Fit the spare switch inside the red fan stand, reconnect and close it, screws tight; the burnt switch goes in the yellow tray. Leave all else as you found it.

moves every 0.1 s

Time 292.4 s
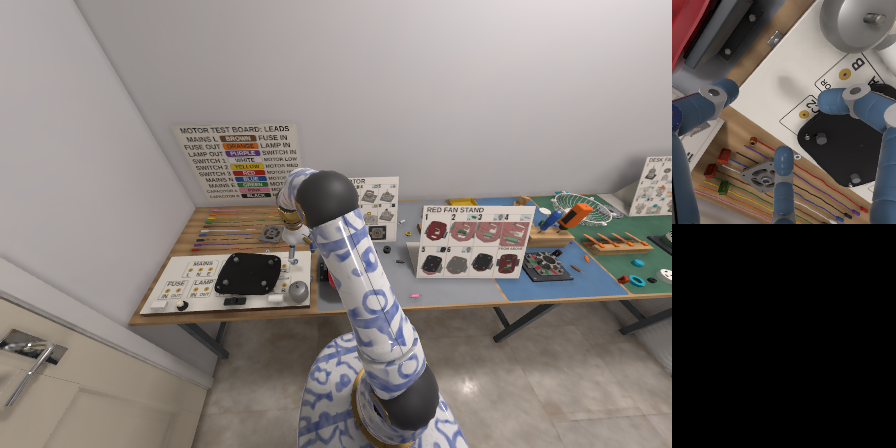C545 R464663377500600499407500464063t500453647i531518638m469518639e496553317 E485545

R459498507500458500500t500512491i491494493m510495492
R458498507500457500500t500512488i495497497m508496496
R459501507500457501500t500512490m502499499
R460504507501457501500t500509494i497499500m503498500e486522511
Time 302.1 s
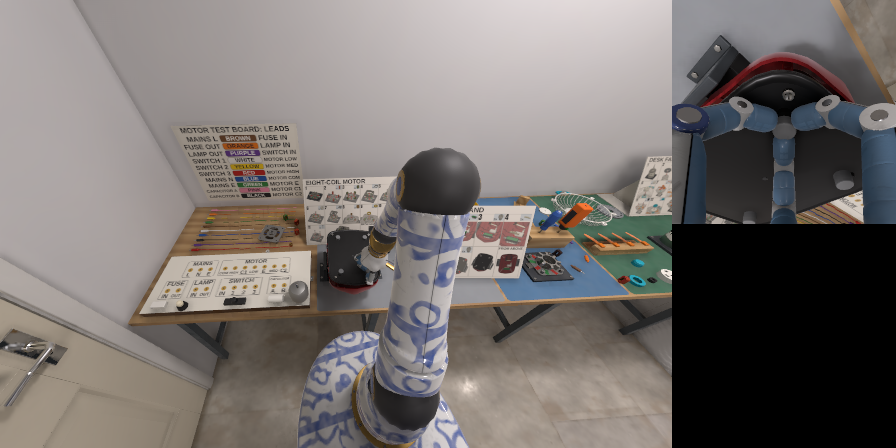C545 R528671361492599512408497462014t500486633i514507633m487508633e531540309 E485545

R500509500501499501500
R500508500
R500506500
R500503500
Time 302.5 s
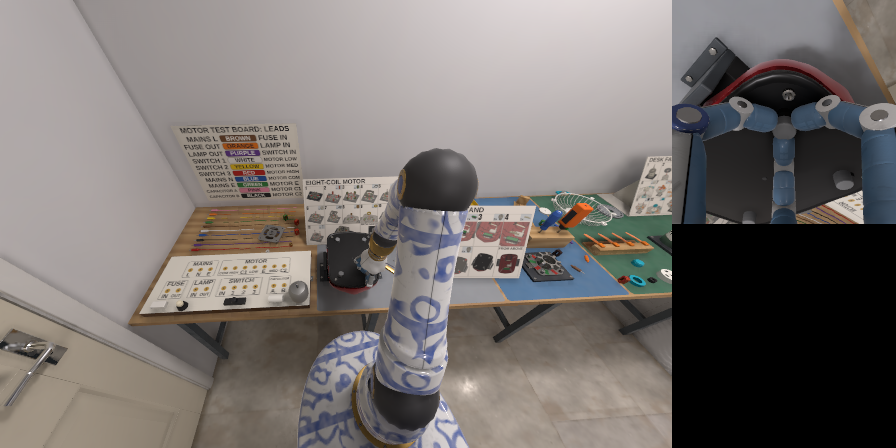C545 R528675361491599512408496461014t500486633i513507633m487507633e532542312 E485545

R500502500
hold
hold
Rm519491483
hold
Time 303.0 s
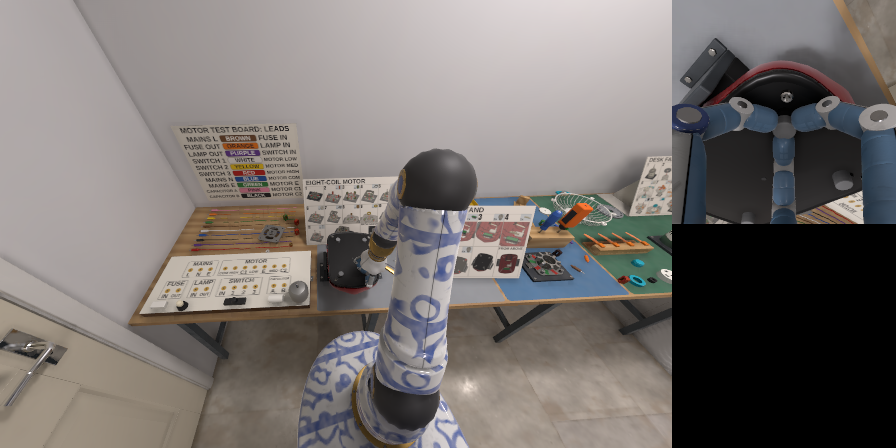C545 R528675361491599512408496461014t500486632i513508633m487507633e532542313 E485545

hold
hold
R500500500500499500500
R500500500499499500500
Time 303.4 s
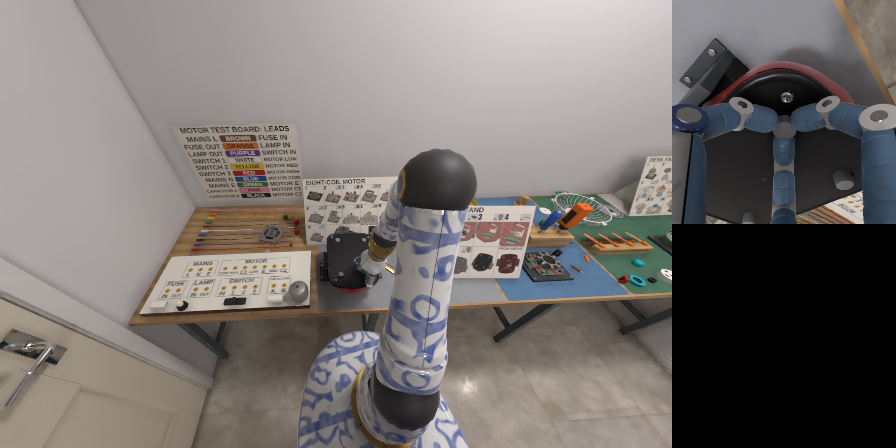C545 R528675361491599512408496461014t500486632i513508633m487508633e532542313 E485545

R500501500
R500502500499500499500
R500502500
R499501500499500498500
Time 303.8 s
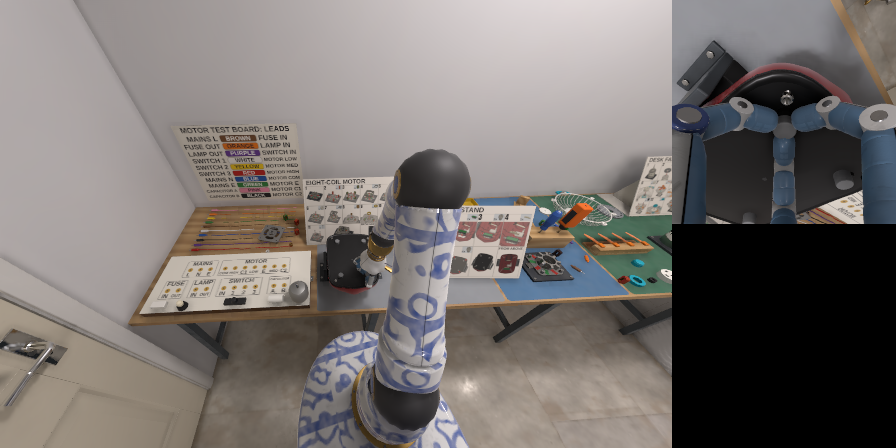C545 R528676361492599509408497461014t500486632i513508633m487508633e531543314 E485545

R500501500498500498500
R499501500498500499500
R500500501498500499500
R500500501498500498500
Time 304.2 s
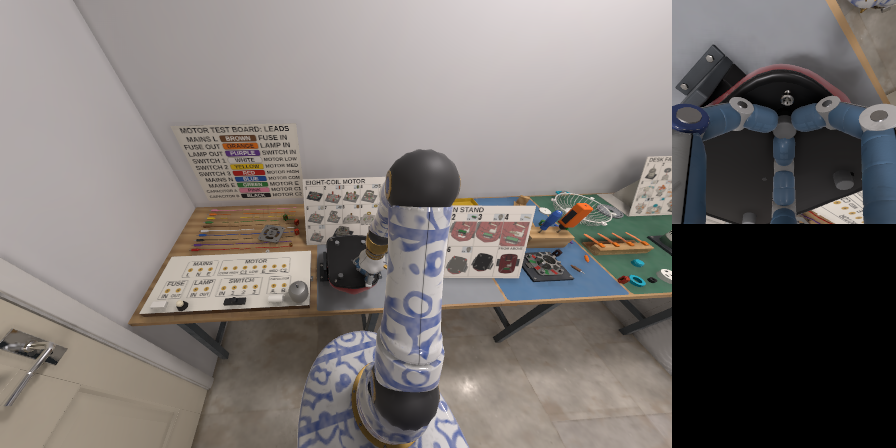C545 R528676361495600506408498461014t500486632i513508633m487508633e528543315 E485545

hold
R499500500499500499500
R500500500498500498500t500511492i480492485m520491482
R500500500498500498500
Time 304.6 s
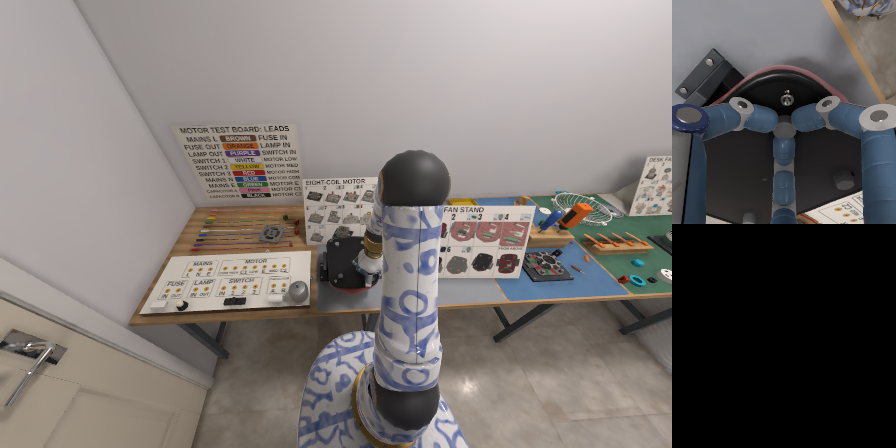C545 R528677361498600503408499461014t500486632i513508633m487508633e526544316 E485545

R499500501498500498500
hold
R500500500499500499500
hold
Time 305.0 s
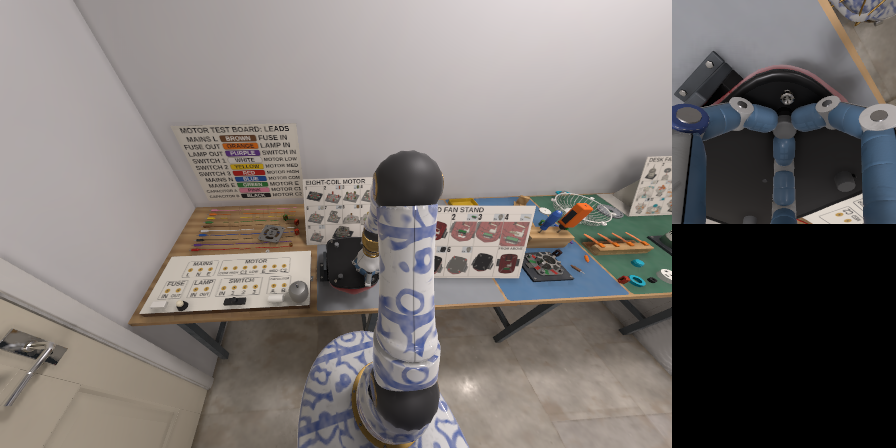C545 R528677361500600500408500461014t500486632i513508633m487508633e524545317 E485545

R500499500
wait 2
Rt500509494i484494489m516493487
Rt500503498i494498497m506497496
Rt500499500i501500500m499500500
R500500500t500498500i501501500m499501500
Rt500498500i502501500m498501500
Rt500497500i502502500
Rt500495500i505503500m495503500
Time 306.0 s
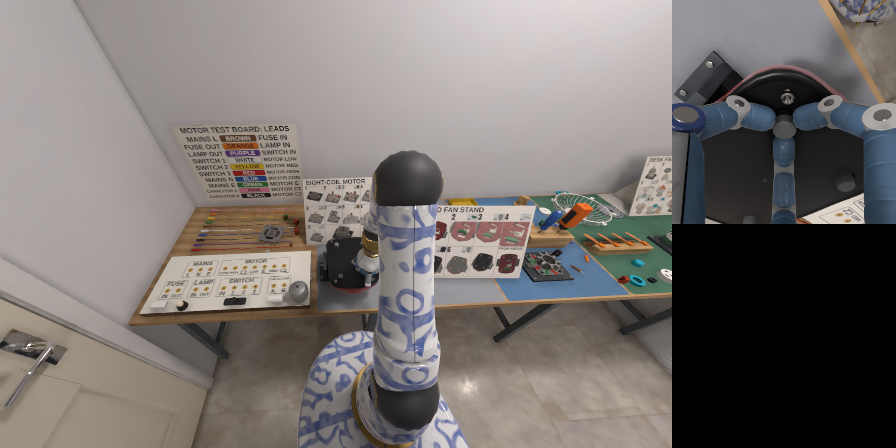C545 R528677361500600500408500461018t500483633i515509633m485509633e524545317 E485545

Rt500494500i505503500
hold
Rm498501499
hold
hold
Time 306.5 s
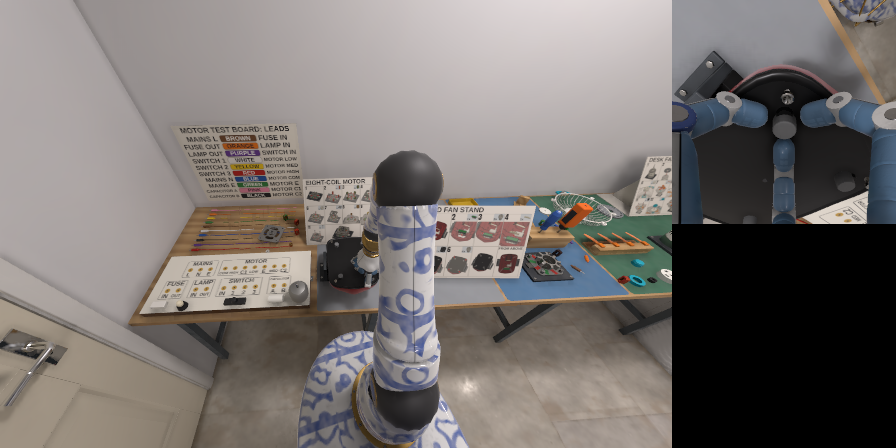C545 R528677361500600501408500461029t500477633i520512633m481511632e524545317 E485545

R500499500
R500495500
R500489499
R500480499499503500500
